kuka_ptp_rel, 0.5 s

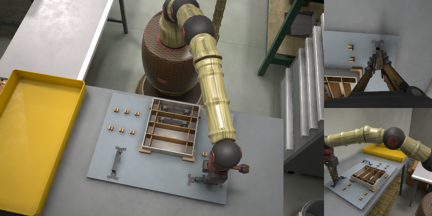R joints -29 48 5 48 0 79 103, 718 384 885, 0 0 -100, 96 28 -1, 10. Torso joints 22. Base. Camera 1030 310 1935, -44 -16 -88, -36 93 0

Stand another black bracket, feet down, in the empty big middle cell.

PTP_REL {A1 0.81, A2 -4.40, A3 -1.28, A4 1.27, A5 0.00, A6 4.33, A7 -0.57}
GRIP(0.0)
